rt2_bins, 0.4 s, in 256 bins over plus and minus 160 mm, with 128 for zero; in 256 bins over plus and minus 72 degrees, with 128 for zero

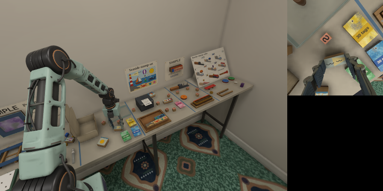R 451 -242 841, 0 0 -100, -46 -89 0, 55. Base. Camera -216 -201 1519, 76 -30 -58, -44 -89 -11

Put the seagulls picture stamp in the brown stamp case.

0 121 118 162 128 128 113 165 128 128 128
